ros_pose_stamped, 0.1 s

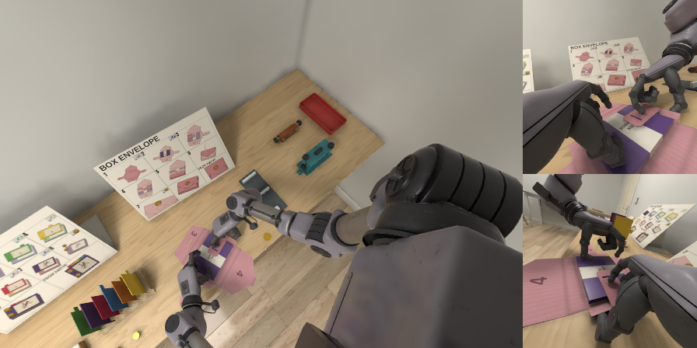R 362 -74 811, -18 36 -92, 66 73 16, 37, tips 15 10 114, 24 81 115, 5 43 74, -11 40 66, -27 38 59. L 393 27 829, 11 -61 -79, -84 37 -40, 35, tips 17 -13 114, 24 -82 116, 5 -43 75, -11 -40 66, -27 -38 60. Base. Camera 188 -50 1768, 18 -33 -93, -87 -49 0
right_pose: {position: {x: 0.3619, y: -0.0744, z: 0.8113}, orientation: {x: -0.335, y: -0.919, z: -0.143, w: 0.148}}
right_gripper: {position: 0.0368}
right_thumb: {thumb_x: 0.0152, thumb_y: 0.0102, thumb_z: 0.1144}
right_index: {index_x: 0.0238, index_y: 0.0808, index_z: 0.1154}
right_middle: {middle_x: 0.0050, middle_y: 0.0431, middle_z: 0.0739}
right_ring: {ring_x: -0.0113, ring_y: 0.0399, ring_z: 0.0658}
right_little: {little_x: -0.0270, little_y: 0.0375, little_z: 0.0594}
left_pose: {position: {x: 0.3933, y: 0.0270, z: 0.8294}, orientation: {x: 0.470, y: -0.820, z: 0.308, w: 0.110}}
left_gripper: {position: 0.0349}
left_thumb: {thumb_x: 0.0169, thumb_y: -0.0127, thumb_z: 0.1140}
left_index: {index_x: 0.0240, index_y: -0.0821, index_z: 0.1159}
left_middle: {middle_x: 0.0050, middle_y: -0.0431, middle_z: 0.0746}
left_ring: {ring_x: -0.0113, ring_y: -0.0400, ring_z: 0.0662}
left_little: {little_x: -0.0271, little_y: -0.0377, little_z: 0.0598}
base: {forward: 0.0000, left: 0.0000, turn_left: 0.000}

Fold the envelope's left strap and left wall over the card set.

right_pose: {position: {x: 0.3602, y: -0.0711, z: 0.8134}, orientation: {x: -0.338, y: -0.918, z: -0.150, w: 0.145}}
right_gripper: {position: 0.0373}
right_thumb: {thumb_x: 0.0157, thumb_y: 0.0109, thumb_z: 0.1148}
right_index: {index_x: 0.0237, index_y: 0.0834, index_z: 0.1164}
right_middle: {middle_x: 0.0050, middle_y: 0.0434, middle_z: 0.0733}
right_ring: {ring_x: -0.0115, ring_y: 0.0399, ring_z: 0.0659}
right_little: {little_x: -0.0272, little_y: 0.0375, little_z: 0.0592}
left_pose: {position: {x: 0.3914, y: 0.0268, z: 0.8270}, orientation: {x: 0.468, y: -0.820, z: 0.310, w: 0.108}}
left_gripper: {position: 0.0382}
left_thumb: {thumb_x: 0.0134, thumb_y: -0.0090, thumb_z: 0.1154}
left_index: {index_x: 0.0246, index_y: -0.0822, index_z: 0.1159}
left_middle: {middle_x: 0.0050, middle_y: -0.0431, middle_z: 0.0747}
left_ring: {ring_x: -0.0113, ring_y: -0.0399, ring_z: 0.0668}
left_little: {little_x: -0.0271, little_y: -0.0377, little_z: 0.0603}
base: {forward: 0.0001, left: 0.0002, turn_left: 0.000}
